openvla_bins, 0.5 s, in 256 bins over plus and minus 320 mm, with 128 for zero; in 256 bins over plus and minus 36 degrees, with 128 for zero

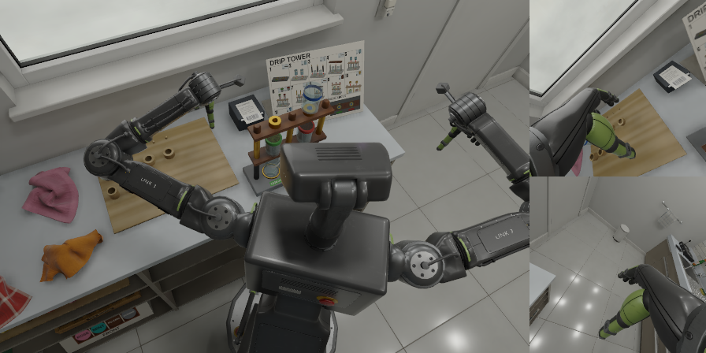R 580 -105 1029, -3 53 85, 93 -30 22, 96, tips 15 -12 123, 21 106 124, 4 106 125, -13 107 122, -28 104 102. L -185 -200 1067, -2 54 84, 43 77 -48, 94, tips 15 8 124, 23 -101 125, 6 -101 125, -10 -40 66, -21 -39 59. Base. Camera 1941, 3 -52 -85

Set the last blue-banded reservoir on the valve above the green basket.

128 128 128 128 128 128 255 128 128 128 128 128 128 128 128 128 128 128 128 128 128 128 76 142 142 129 109 99 250 128 128 128 128 128 128 128 128 128 128 128 128 128 128 128 128 128 128
